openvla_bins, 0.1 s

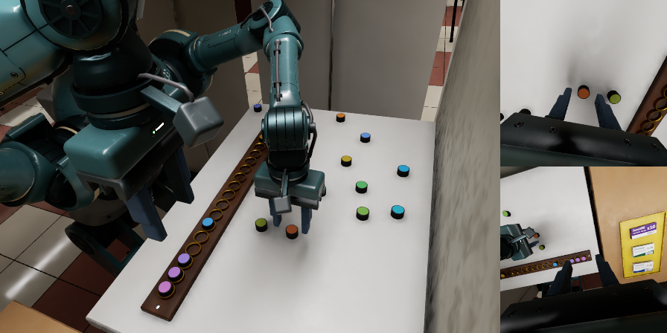R -85 45 361, 12 76 63, -40 62 -67, 44. L 77 105 642, 12 77 63, -91 -17 38, 44. Base. Camera 532, -12 -76 -63

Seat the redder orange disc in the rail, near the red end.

128 128 128 128 128 128 101 128 130 129 128 128 128 103 128 128 128
